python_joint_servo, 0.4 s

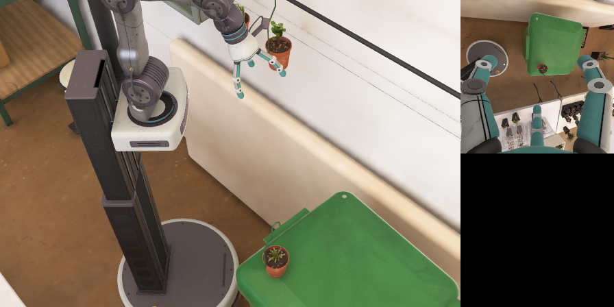R joints 14 -7 105 60 58, 362 -73 1419, 36 -9 -93, 27 -94 19, 116, tips 0 -65 123, 56 32 124, -56 32 124. Torso joints 883. Camera 390 -1093 2403, -7 62 -78, 100 4 -6
arm.servo_j([0.241, -0.114, 1.836, 1.046, 1.021])
arm.gripper.move(0.116)
arm.move_thumb(0.000, -0.065, 0.123)
arm.move_index(0.056, 0.032, 0.124)
arm.move_middle(-0.056, 0.032, 0.124)
torso.move(0.883)

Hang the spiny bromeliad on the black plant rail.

arm.servo_j([0.361, -0.013, 2.089, 0.719, 0.731])
arm.gripper.move(0.107)
arm.move_thumb(0.000, -0.061, 0.123)
arm.move_index(0.053, 0.030, 0.124)
arm.move_middle(-0.053, 0.030, 0.124)
